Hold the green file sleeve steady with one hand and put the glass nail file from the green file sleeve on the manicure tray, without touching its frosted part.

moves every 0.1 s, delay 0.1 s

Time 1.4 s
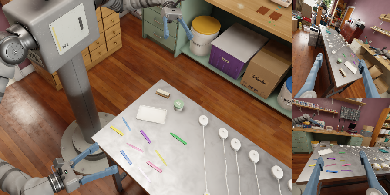C554 R469719343581518556558470425124e347712353 L546709490522525406409470471124e465727589

hold
Le500492507
Le500479518
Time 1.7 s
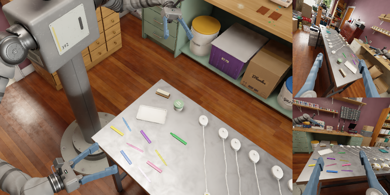C554 R469719343581518556558470425124e347712353 L546709490522525406409470471124e465727589

Le501466527
Le502458531
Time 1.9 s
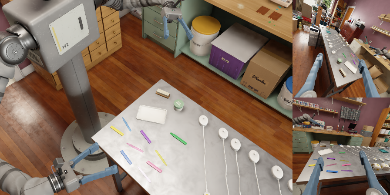C554 R469719343581518556558470425124e347712353 L546709490522525406409470471124e465723593

Le503454531
Le505453528
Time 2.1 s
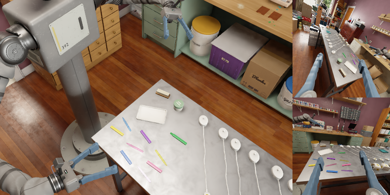C554 R469719343581518556558470425124e347712353 L546709490522526406409470471124e466716598

Le506453525
Le507454522
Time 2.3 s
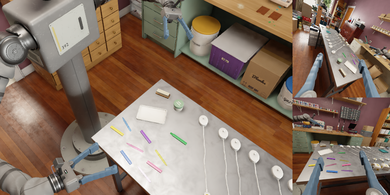C554 R469719343581518556558470425124e347712353 L546709490522526406409470471124e466712600

R501501501500501500460 L500500499499500500460e506459517
R508503504501503502460 L499502495497498497460e499483508
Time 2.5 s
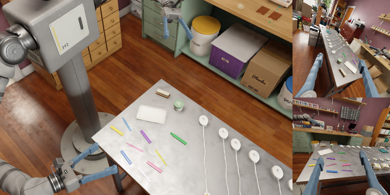C554 R469719343581518556558470425124e346712353 L546709490522526406409470471124e467705604

R516506507502507505460 L497505489494496495460e490512497
R527511513503512508460 L494508481489493491500
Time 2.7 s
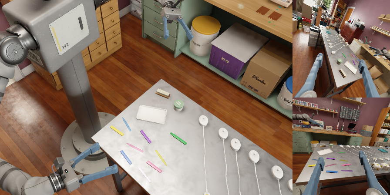C554 R470720344582519554557471424111e346712353 L545709489523524406409471470124e468700606

R536515517503516511460 L492511474486491489460
R542517520504519512460 L489514467484489487460
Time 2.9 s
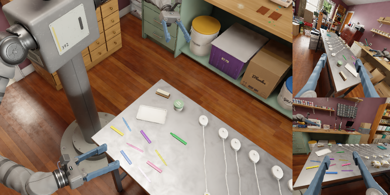C554 R476722346585523548553476418065e347713354 L544711486529515405409474468084e463708603

R544517520504520513460 L487516461483488487460
R545516521505521513482 L484519455483487488460e465567452
